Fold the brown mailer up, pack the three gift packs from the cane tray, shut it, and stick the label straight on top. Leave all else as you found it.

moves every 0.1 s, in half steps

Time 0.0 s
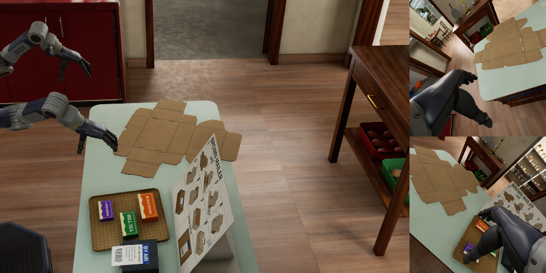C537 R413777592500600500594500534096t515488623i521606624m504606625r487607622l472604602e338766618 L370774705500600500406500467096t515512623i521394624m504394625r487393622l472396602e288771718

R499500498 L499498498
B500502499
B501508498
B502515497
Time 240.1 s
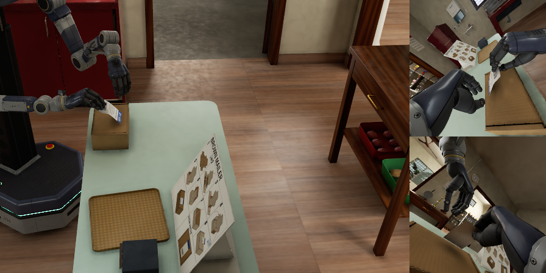C537 R402790676589546493546411505000t516541624i521553625m504551625r488547621l472549609e268797678 L416789696508597478465523591016t515468625i521437626m504437625r487437622l473435609e364792778

R486538500t499505498m500498499 L516532467510504503500
R484534502
R484532502
R486532500 L498498501
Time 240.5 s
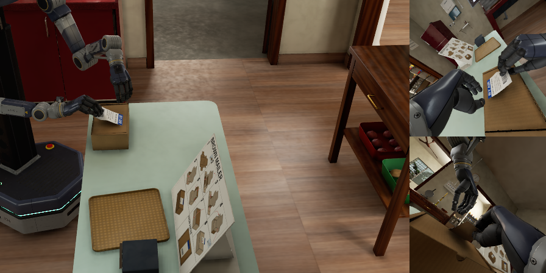C537 R399798676589546493546411505000t515541624i521553625m504551625r488547621l472549609e265797680 L417791693507598481465521591016t515468625i521437626m504437625r487437622l473435609e366791776

R487530499
R487526499
R491516501
hold
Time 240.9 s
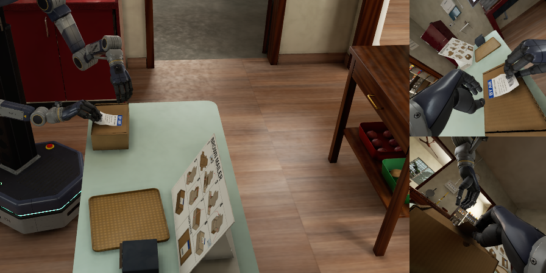C537 R397803676589546493546412505000t515541624i521553625m504551625r488547621l472549609e263797680 L418791693507598481465521591016t515468625i521437626m504437625r487437622l473435609e366791776

hold
hold
hold
R503498500 L498510480515504504500
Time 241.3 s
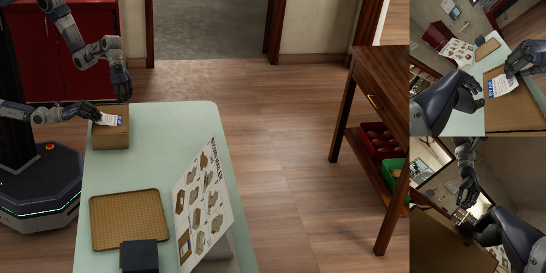C537 R398803676589546493546412505000t515541624i521553625m504551625r488547621l472549609e263797680 L418792693507598482465519592016t515468625i521437626m504437625r487437622l473435609e366791776

R506498501 L496520456530506508500
R507500500 L494524447533506508500
R508500497 L492524451533506508500
R507500500 L494524460527506507500
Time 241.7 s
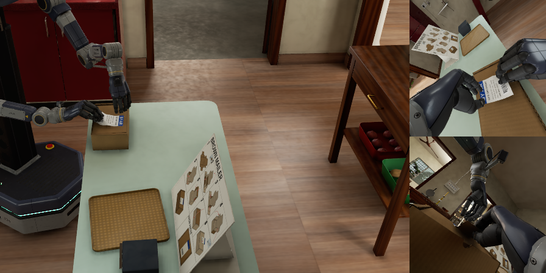C537 R400803675588546493546412505000t515541623i521553625m504551626r488547621l472549609e265797680 L416798682499600508470493595016t515468625i521437626m504437625r487437622l473435609e374780764

R506500501 L495524469521504505500
L496528484511502502500
L497528495
L498526501500500500500
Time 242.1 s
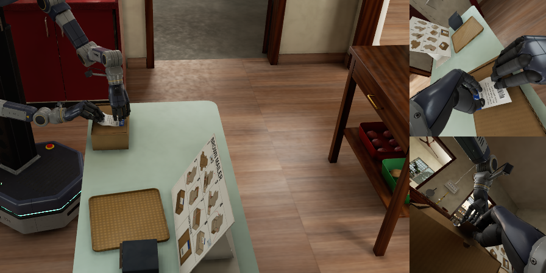C537 R400803675588546493546412505000t515541623i521553625m504551626r488547621l472549609e266797680 L416804679497599515472485595016t515468625i521437626m504437625r487437622l473435609e375775759

L500522503
L500520503
L498526504
L499524506
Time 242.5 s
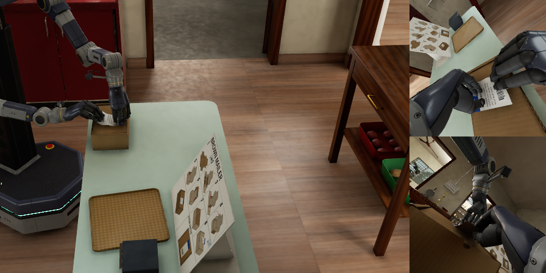C537 R400803675589546493546412505000t515541623i521553625m504551626r488547621l472549609e266797680 L416806678498599513471487595012t515468625i521442624m504440624r487437622l473435609e375776759

hold
L499522508i500494502m500497502
Li500493502
Li500492503
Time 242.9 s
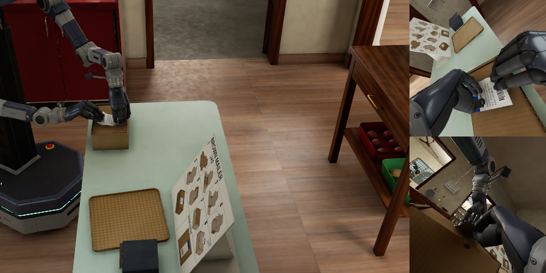C537 R400803675589546493546412505000t515541623i521553625m504551626r488547621l472549609e266797680 L416806678498599513472487595012t515468625i521442624m504440624r487437622l473435609e375776759

Li500491503m500495503
Li500490503
Li500489503m500495503
Li500489503m500494503
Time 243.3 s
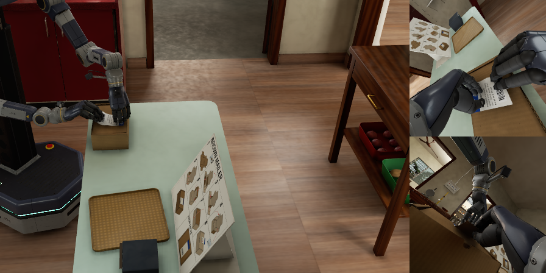C537 R400803675589546493546412505000t515541623i521553625m504551626r488547621l472549609e266797680 L416806678498599513472487595012t515468625i521442624m504440624r487437622l473435609e375776759

Li500488503
R503500500 Li500487503
Li500487503m500493503
Li500486503
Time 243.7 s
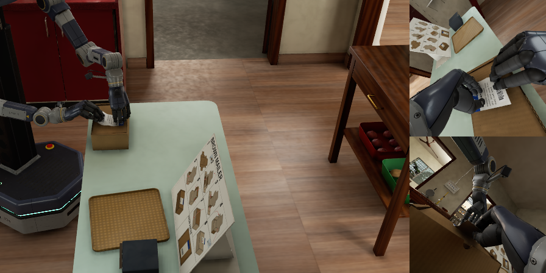C537 R400803675589546493546412505000t515541623i521553625m504551626r488547621l472549609e267797680 L416806679498599513472487595013t515468625i521441624m504439625r487437622l473435609e375776759

Li501485503
Lm500493503
Li501484503
R502500499t500502499i500498499m500498499
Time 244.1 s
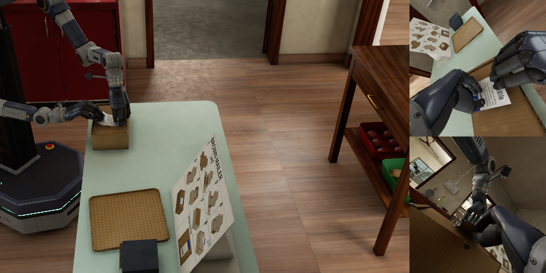C537 R400803675589546493546412505000t515541623i521553625m504551626r488547621l472549609e267797680 L416806679498599513472487595014t515468625i521440625m504438625r487437622l473435609e375776759

R503498500t501500500i500499500m500499500 Lm500493504
R503496500t500498500i500502500m500502500r500502500l500502500 Li500483504
R503496500t500497500i500503500m500503500r500503500l500503500 Lm500493504
R503496500t500496500i500505500m500505500r500505500l500504500 Li500483503
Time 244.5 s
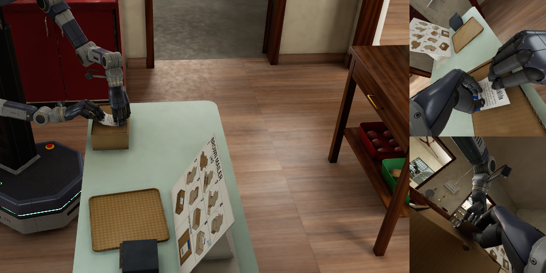C537 R401802676589546493546412505001t515539623i521555625m504553626r488549621l472551609e267797680 L416805679498599513472487595014t515468625i521440626m504438626r487437622l473435609e375776759

R503496500t500491500i500508500m500511500r500513501l500512500 Li500482502m499492503
R503496500t500487501i500509501m500511500r500511500l500516500
R502496499t500487501l500512500 Li501482503
R496496498499500506500t500490500i500503500r500507500l500506500
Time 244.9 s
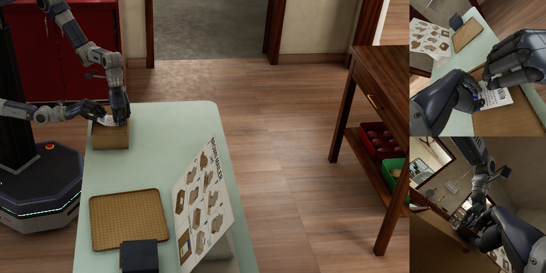C537 R401802676588547493547412505024t516525624i521564626m504565626r488561621l472567609e267797679 L416805679498599513472487595015t515468625i521438625m504438625r487437622l473435609e375776759

R485496496498500511500
R475498496499500516500t499498500i500501500
R470498497498500518500t500505501
R473498497498500518500t500506501
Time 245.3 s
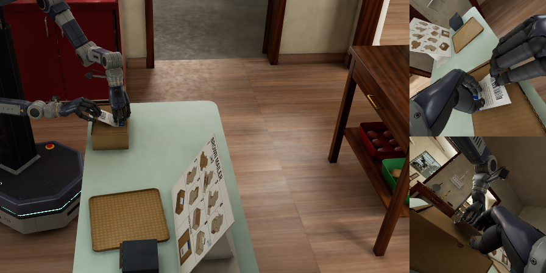C537 R395801675582557492557418507026t515524625i521565626m504565626r488566622l472567609e262795676 L416805679498599513472487595016t515468625i521438625m504437626r487437622l473435609e375776759

R473498497498500518500t500506500
R473498497498500518500
R473498497498500518500
R480500497498500514500
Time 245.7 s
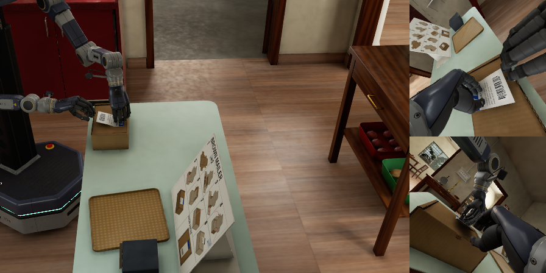C537 R388801674574567491568427508022t515528624i521566626m504565626r488566622l472567609e257791671 L416805679498599513472487595016t515468625i521438625m504437626r487437622l473435609e375776759

R492500499
Lm500493502
hold
hold
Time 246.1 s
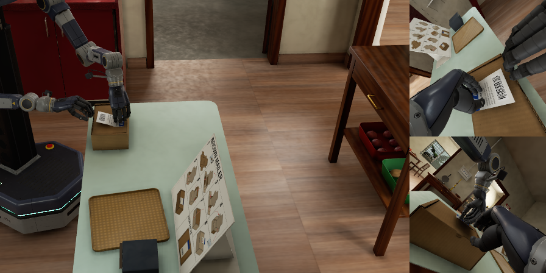C537 R388801674573568491569428508022t515528624i521566626m504565626r488566622l472567609e256790670 L416805679498599513472487595016t515469625i521438625m504437625r487437622l473435609e375776759

hold
hold
R503502500
Li501483502
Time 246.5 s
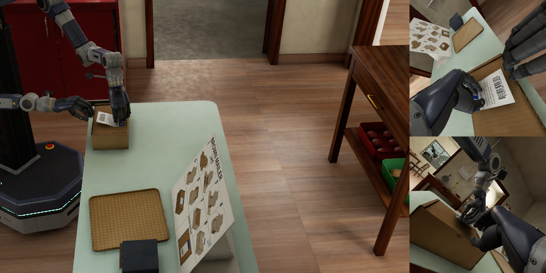C537 R388801674573568491569428508022t515528624i521566626m504565626r488566622l472567609e256790670 L416805679498599513472487595016t515469625i521438625m504437625r487437622l473435609e375776759

R502502499
Lm499495502
R502500499
R500496493 L496522505i501483503
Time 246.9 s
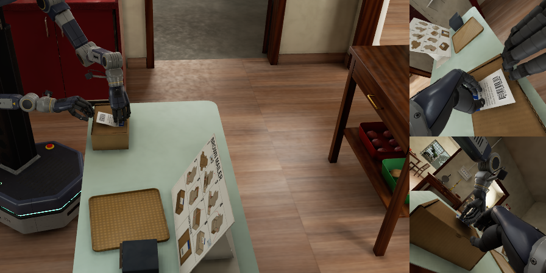C537 R388801674573568491569428508022t515528624i521566626m504565626r488566622l472567609e256790670 L416806679498599513472487595016t515469625i521437625m504437625r487437622l473435609e375776759

R485472459501500502500 L495508503
R470446423 L492490503
R464434408 L484480499m500497502
R465434414 L474476499i501495500m501503499
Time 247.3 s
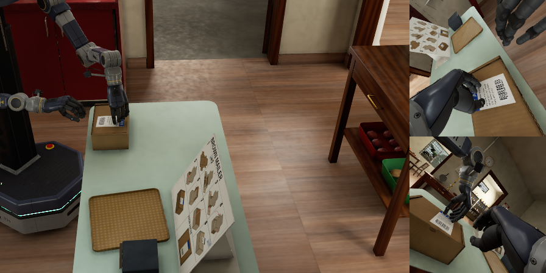C537 R382790656572569491569428507022t515528624i521566626m504565626r488566622l472567609e251777654 L414803678497599515472485595027t515469625i522421628m503432628r487437622l473435609e375776759

R478456452 L467482502i499511499m501505498
L462496502i499515498
L474514501i499513498m500502499
L491524501
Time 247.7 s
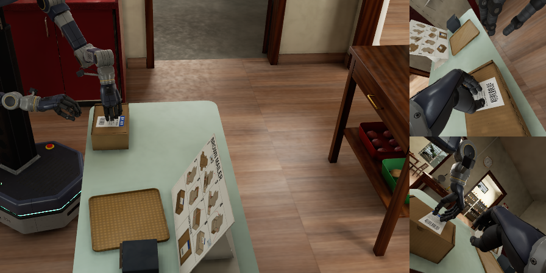C537 R381786653572569491569428507022t515528624i521566626m504565626r488566622l472567609e248768648 L408803678497599515471485595017t515469625i521436626m504437625r487437622l473435609e372778759

L498528501m500501500
L498528501
L498518504
hold
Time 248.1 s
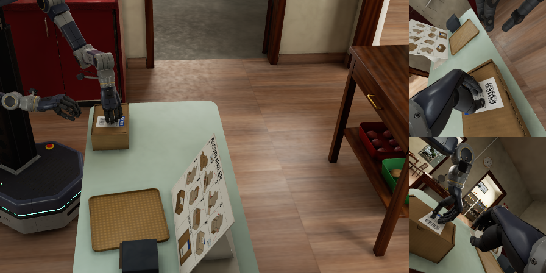C537 R380786653572568491569428507022t515528624i521566626m504565626r488566622l472567609e248768648 L408806677498599514471486595014t515469625i521440625m504439625r487437622l473435609e372779760

Li500497501m500498501
L497514507i500496502
L493498507m500497501
L487482507i501495502
L481474501
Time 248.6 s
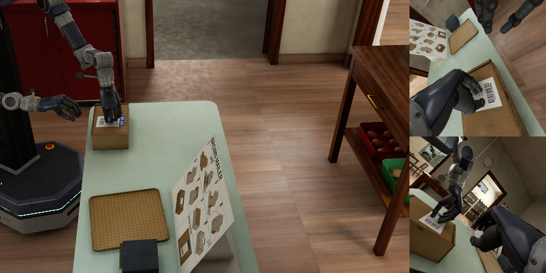C537 R381787653572569491569428507022t515528624i521566626m504565626r488566622l472567609e248768648 L407805678497599515472485595016t515469625i521437626m504437626r487437622l473435609e372779760

L476474500i500500499m500501500
L466486500i500502499
L463500500
L477514499i500501500
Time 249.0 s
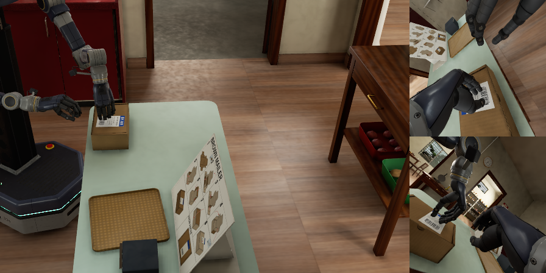C537 R381786653572569491569428507022t515528624i521566626m504565626r488566622l472567609e248768648 L400802677497599515472485595016t515468625i521437626m504438626r487437622l473435609e370780759

L491524501
L500528503
L500526503
L500516503
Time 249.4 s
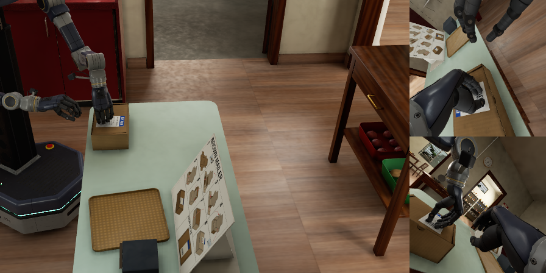C537 R381786653572569491569428507022t515528624i521566626m504565626r488566622l472567609e248768648 L399806677497599514471486595014t515468625i521440625m504439625r487437622l473435609e368782760

hold
Li500497501m500498501
L499510508i500496501m500497501
L499484508i500495501
L498456511
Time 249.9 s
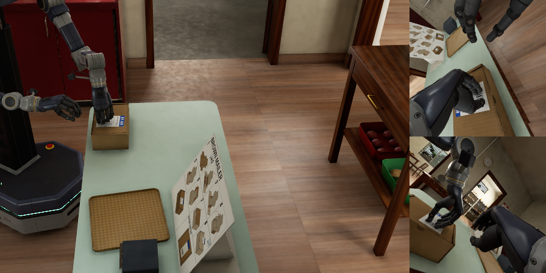C537 R381787653572569491569428507022t515528624i521566626m504565626r488566622l472567609e248768648 L399805677497599515472485595016t515469625i521437625m504437626r487437622l473435609e369782760

L499438523493498497500i500499501
L499440543487492495500i500501500m500501500
L498448576479486491500
L497456603471480487500i500502499
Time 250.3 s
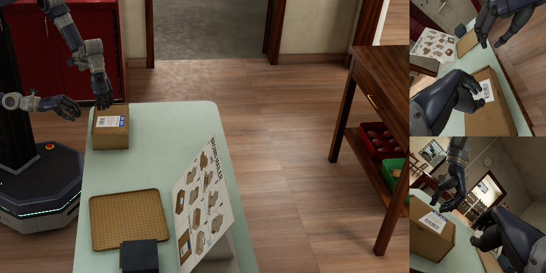C537 R381786653572569491569428507022t515528624i521566626m504565626r488566622l472567609e248768648 L399793686501600505466496594016t515468625i521437626m504437626r487437622l473435609e367786766

L498462617468478486500
L499462622465478486500
L498464624465476486500
L497468616468478486500
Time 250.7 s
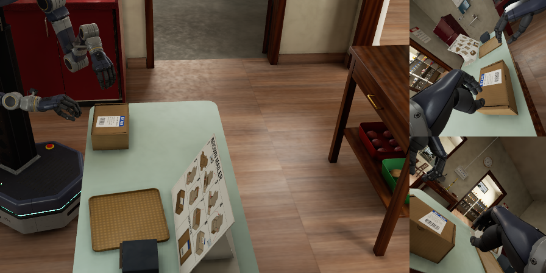C537 R381786653572569491569428507022t515528624i521566626m504565626r488566622l472567609e248768648 L399784712514597479451525583015t515468625i521438625m504438626r487437622l473435609e350799785

L498480570480486492500
L500494524
hold
R500500500
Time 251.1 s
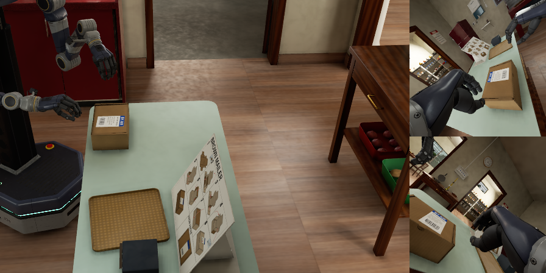C537 R381786653572569491569428507022t515528624i521566626m504565626r488566622l472567609e248768648 L399781720519594471447534577015t515469625i521438625m504438626r487437622l473435609e342801791

hold
hold
hold
R496496505
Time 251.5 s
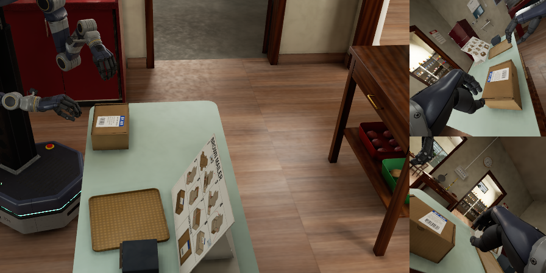C537 R381786653572569491569428507022t515528624i521566626m504565626r488566622l472567609e248768648 L398781720519594472447534577015t515469625i521438625m504438626r487437622l473435609e342801791

hold
R497498502
hold
hold
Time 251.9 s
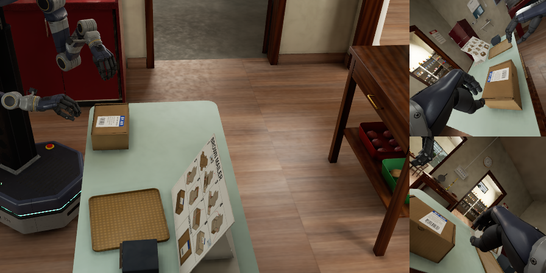C537 R380786653572569491569428507022t515528624i521566626m504565626r488566622l472567609e248768649 L399781720519594472447534578015t515469625i521438625m504438626r487437622l473435609e342801791

R499490488t500497500i500503500m500503500r499503500l500503500 L494492512t500503500i500497501m500497500r500497500l500498500
R499480471t500489500i500511500m500512500r500510500l500512500 L490484520t500511500i500489501m500489500r500491500l500489500
R498476467t500481500i500519500m500514500r500513500l499519500 L487480524t500519500i500481500m500484500r500484500l500486500
R497476465t500476500i500524500m500518501r500519501l500523498 L487480524t500524500i500477500m500479500r500478500l499477499
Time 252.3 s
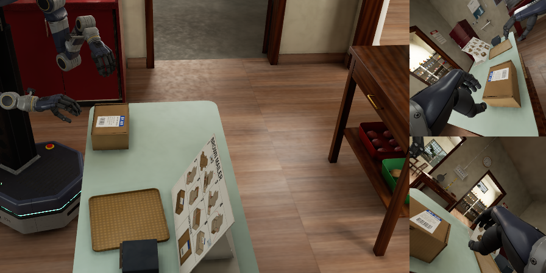C537 R380782647572569491569428507050t515514625i521581626m504578626r488578622l471584610e248762644 L396778724519594472447534577044t515483625i521423626m504424626r487425622l473422609e342801791

R497476465t500474500i500525500m500521501r500525500l500521494 L489482523t500526499i500475499m500476500r500474500l499476496
R498476467t500479498i500521498m500526499r500522500l501516493 L489482523t500524498i500475498m500473499r500478500l500478493
R498476467t500487498r500514499l500510495 L487482524t500517498m500481499r500485499
R498476467r500509499 L487482524r500491499l500494497
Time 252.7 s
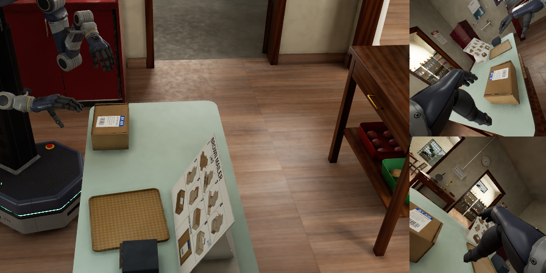C537 R380777638572569491569428507096t515489623i521605624m504605625r488603622l472604602e248751639 L394774729519594472447534577096t515511623i521395624m504395625r487398622l472397603e343801791

R498476467 L487480524r500494499
R498476470 L489482523
R499486481 L495490513
hold
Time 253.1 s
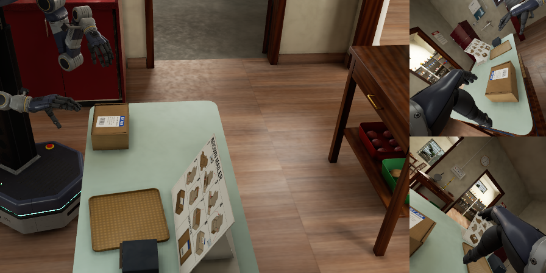C537 R380774633572569491569428507096t515488623i521606624m504606625r488607622l472604602e249743636 L392771732519594472447534577096t515512623i521394624m504394625r487394621l472396602e345801790

R500498503
hold
hold
L498500504
hold
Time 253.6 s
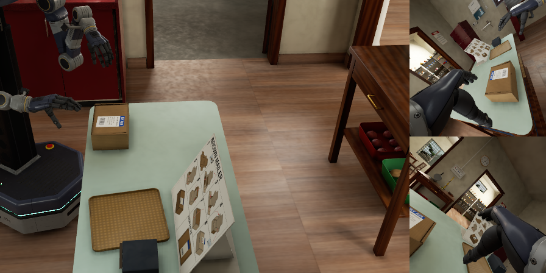C537 R380773633572569491569428507096t515488623i521606624m504606625r488607622l472604602e249743636 L392772732519594472447534578096t515512623i521394624m504394625r487394621l472396602e345801790

hold
hold
hold
hold
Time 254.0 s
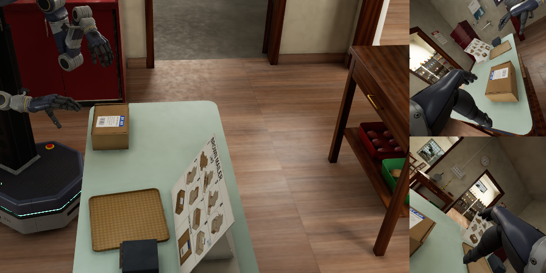C537 R380773633572569491569428507096t515488623i521606624m504606625r488607622l472604602e249743636 L392772732519594472447534578096t515512623i521394624m504394625r487394621l472396602e345801790

hold
hold
hold
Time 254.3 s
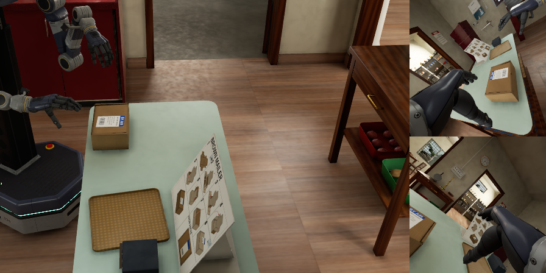C537 R380773633572569491569428507096t515488623i521606624m504606625r488607622l472604602e249743636 L392772732519594472447534578096t515512623i521394624m504394625r487394621l472396602e345801790

hold
hold
hold
hold
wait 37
done
